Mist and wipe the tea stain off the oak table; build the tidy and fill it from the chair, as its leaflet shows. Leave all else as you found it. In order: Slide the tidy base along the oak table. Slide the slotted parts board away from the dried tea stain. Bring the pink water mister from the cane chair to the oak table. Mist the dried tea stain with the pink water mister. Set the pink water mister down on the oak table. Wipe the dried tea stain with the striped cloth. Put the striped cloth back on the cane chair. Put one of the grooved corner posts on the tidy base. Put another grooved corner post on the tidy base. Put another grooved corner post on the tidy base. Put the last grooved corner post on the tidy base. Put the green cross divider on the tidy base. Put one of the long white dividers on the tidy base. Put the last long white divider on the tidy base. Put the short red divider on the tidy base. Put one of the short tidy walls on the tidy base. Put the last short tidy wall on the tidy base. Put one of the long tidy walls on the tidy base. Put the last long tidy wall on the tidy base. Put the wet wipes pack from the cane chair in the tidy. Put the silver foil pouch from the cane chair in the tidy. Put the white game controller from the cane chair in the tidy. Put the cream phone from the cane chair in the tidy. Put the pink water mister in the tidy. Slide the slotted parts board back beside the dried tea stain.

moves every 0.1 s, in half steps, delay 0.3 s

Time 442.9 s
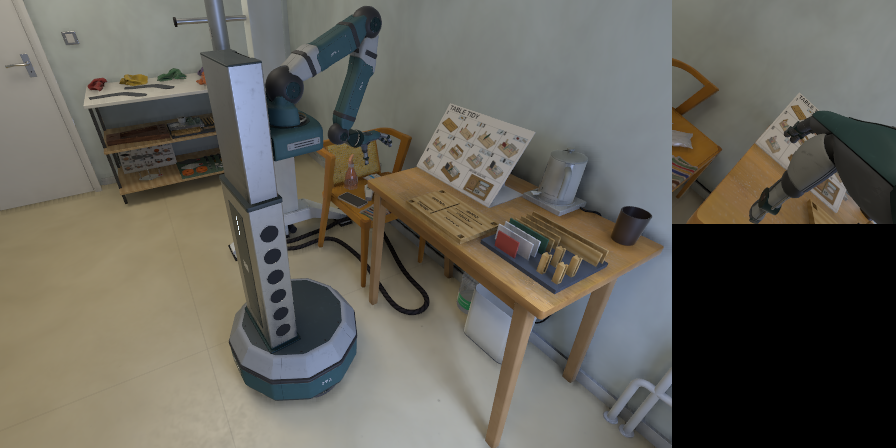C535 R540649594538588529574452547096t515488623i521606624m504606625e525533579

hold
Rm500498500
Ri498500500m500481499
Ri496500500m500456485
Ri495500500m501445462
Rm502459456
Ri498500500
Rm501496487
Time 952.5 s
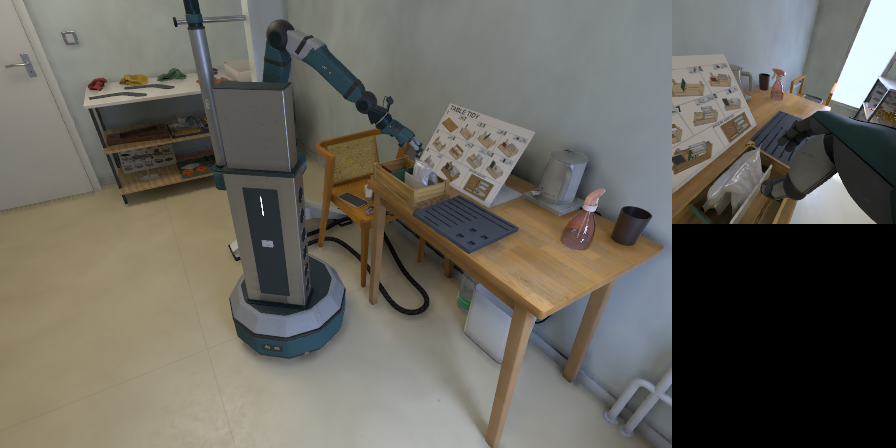C535 R567634561542585532560500420054t515513624i524581625m507583625e455542588

Rt500495500 B500500504
B500500515
B500500532
R500500502 B500500549
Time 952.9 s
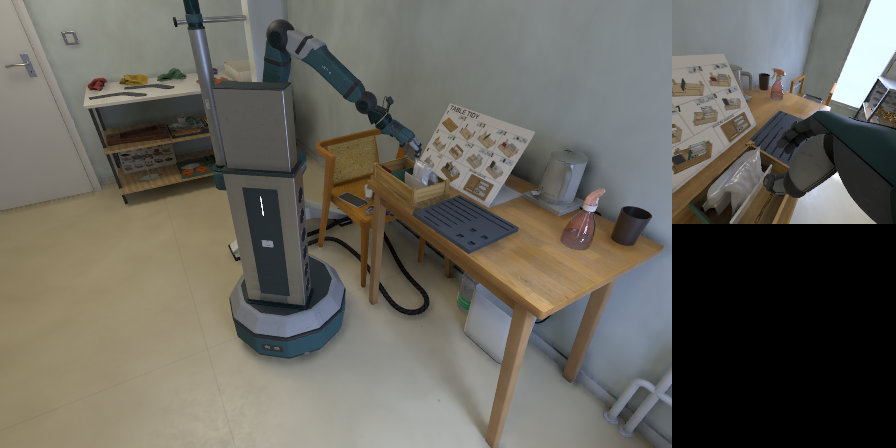C535 R567634561542585532560500420043t516520624i524577625m507578625e455542588

R500500502498498500500 B500500561
B500500569
R500500500500500500500 B500500571
B500500570
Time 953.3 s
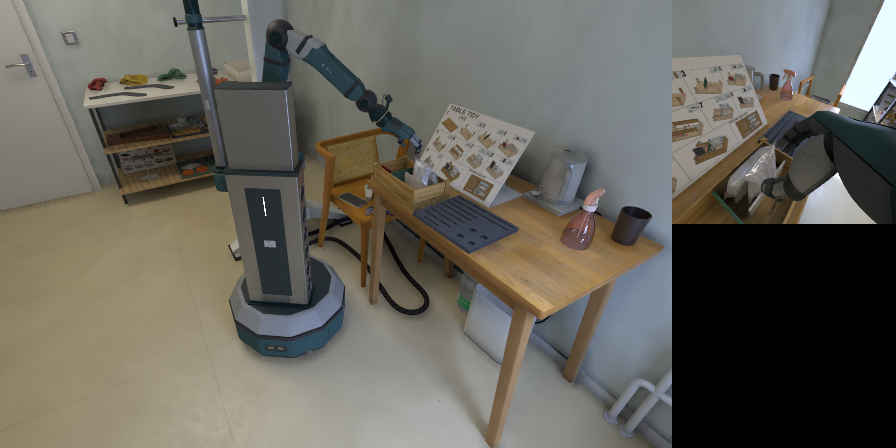C535 R568634575539585537568500427052t515514624i524580626m507580626e454542590

B500500563
B500500553
B500500538
B500500521
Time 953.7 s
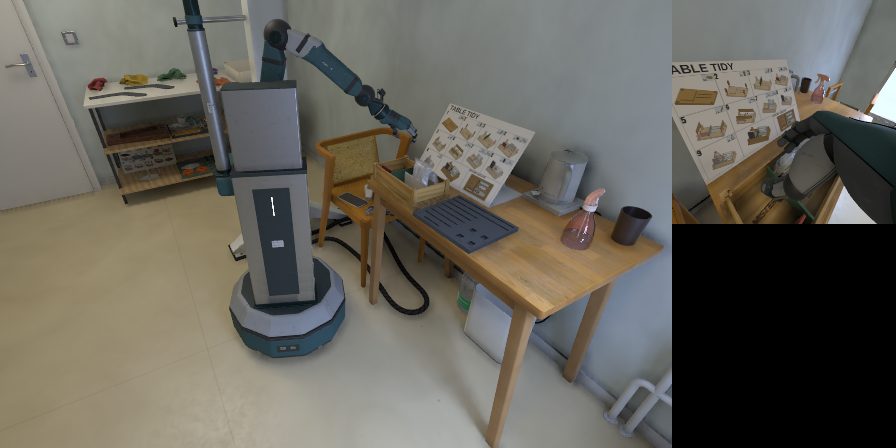C535 R566634602530585543582500443052t515513624i524580626m507580626e451542593

R500500500 B504500508
R500500498 B517500508
B533500515
B545501522
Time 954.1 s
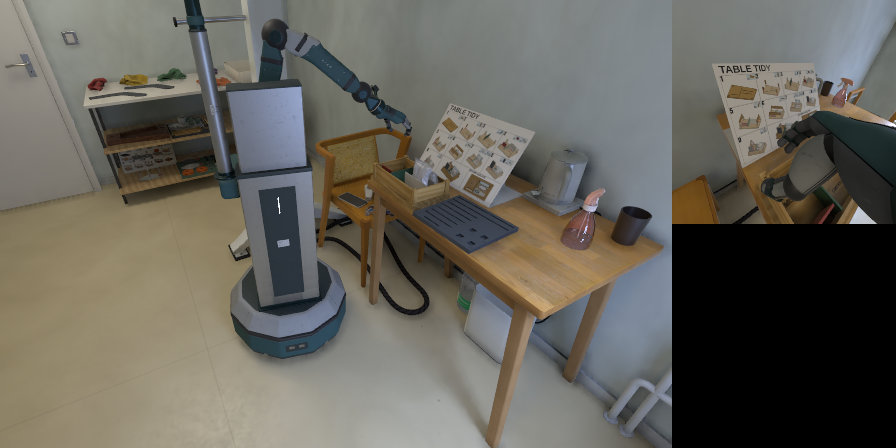C535 R563634614526585546587500451052t515513624i524580626m507580626e450542594

R500500504 B548501524
B542501521
R500498498 B529500513
hold
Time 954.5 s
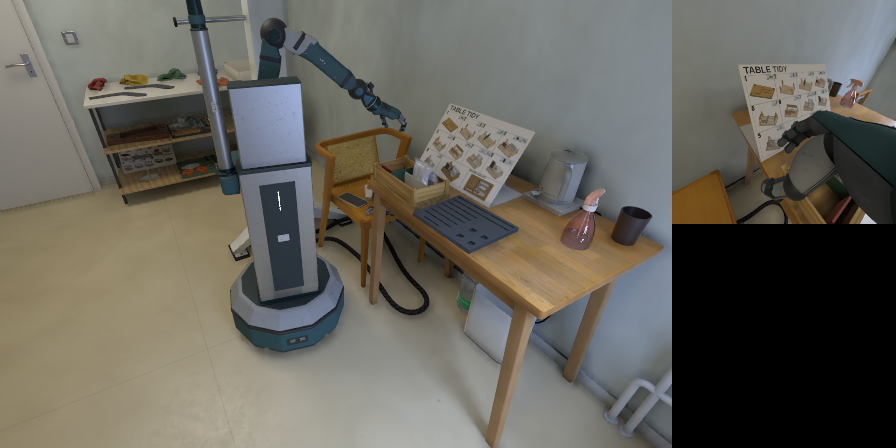C535 R559634630524585547589500454052t515513624i524580626m507580626e446542606

hold
hold
hold
hold
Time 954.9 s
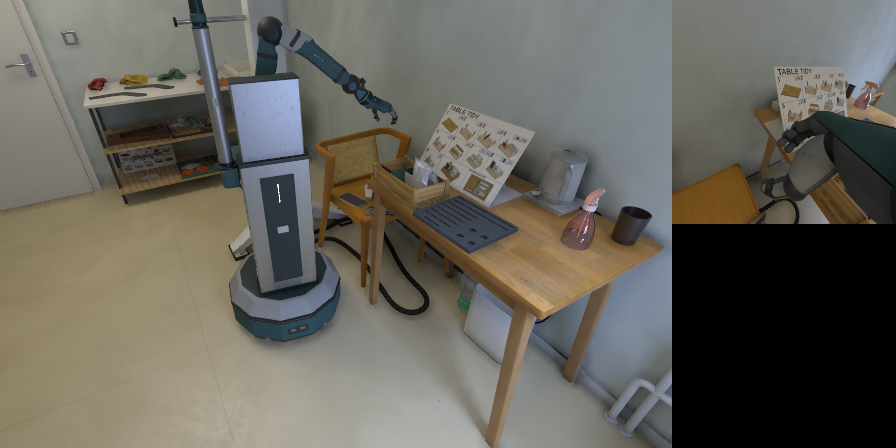C535 R553634647522585548591500458052t515513624i524580626m507580626e442542619

hold
hold
hold
R496540516500496500500
